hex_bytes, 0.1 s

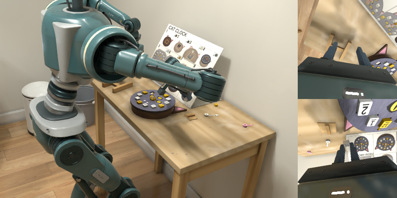R 196 665 1269, 43 81 39, -67 0 74, 17. L -59 640 1516, -1 100 -1, 84 0 -55, 60. Base. Camera 1519, 2 47 88, 100 -4 0

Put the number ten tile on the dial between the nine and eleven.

85692E78D842804851E8B800800800800800800749800800800
